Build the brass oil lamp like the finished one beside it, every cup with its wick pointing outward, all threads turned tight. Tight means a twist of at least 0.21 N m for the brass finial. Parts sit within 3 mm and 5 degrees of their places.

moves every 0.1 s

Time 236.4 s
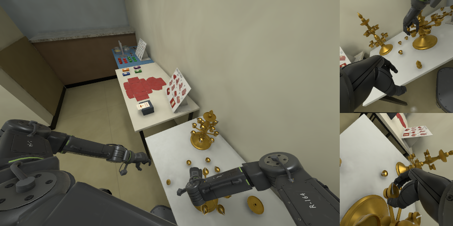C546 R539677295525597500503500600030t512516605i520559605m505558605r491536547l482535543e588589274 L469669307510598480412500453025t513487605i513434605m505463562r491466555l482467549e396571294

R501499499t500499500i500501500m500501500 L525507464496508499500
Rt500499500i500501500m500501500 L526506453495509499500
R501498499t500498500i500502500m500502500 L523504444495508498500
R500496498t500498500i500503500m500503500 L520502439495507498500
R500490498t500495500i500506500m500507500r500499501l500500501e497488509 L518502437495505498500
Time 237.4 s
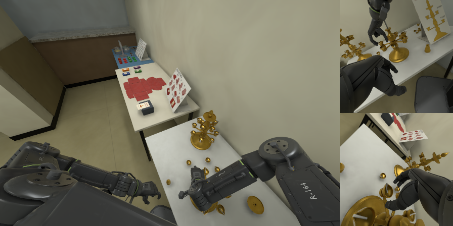C546 R538668291519598503501497600049t513508605i520570605m505570605r491534552l482534547e586577281 L484673269512594468407500464025t513487605i513434605m505463562r491466555l482467549e397588285

R501481458504494521500r500500504l501499502e549509466
R501482454506495523500l500500501e556519451 L502500497
R502483450508498523500l500500501e556526439
R502483447510501522500l500500501e551530429
R503485444512505520500e544534418
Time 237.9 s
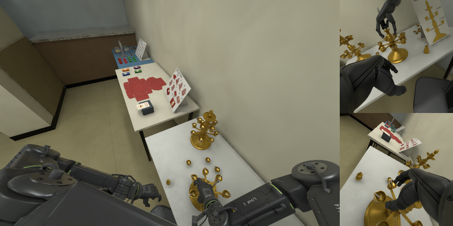C546 R537661274490599511497489599050t513508605i520570605m505570605r491534555l482533550e606584263 L484673267512594468407500464025t513487605i513434605m505463562r491466555l482467549e397589284

R504486444514509517500e536537405
R506488445515513514500e527536392
R508490447516516510500e515531385
R511493451516518506500e504522384
R513496454515519502500e493514389
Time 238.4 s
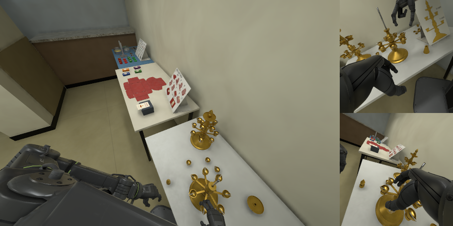C546 R538656255476591533518471594050t513508605i520570605m505570605r491534556l482533550e615598223 L484673268512594468407500464025t513487605i513434605m505463562r491466555l482467549e397589284

R515499457515520500500e484506397
R517503461514520498500e477501405
R519507466513520496500e470497414
R521512471512521495500e465496423
R523516477511521493500e459497433
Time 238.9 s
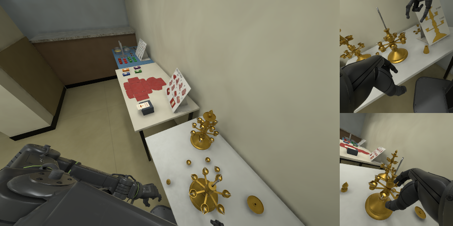C546 R544657242489583555541454579050t513508605i520570605m505570605r491534556l482533550e606599186 L484673268512594468407500464025t513487605i513434605m505463562r491466555l482467549e397589285

R524519483511521492500e454500443
R523522490510522492500e449505453
R522524495509522491500e444509462
R521525500508522491500e440513471
R519525503507522490500e437516479
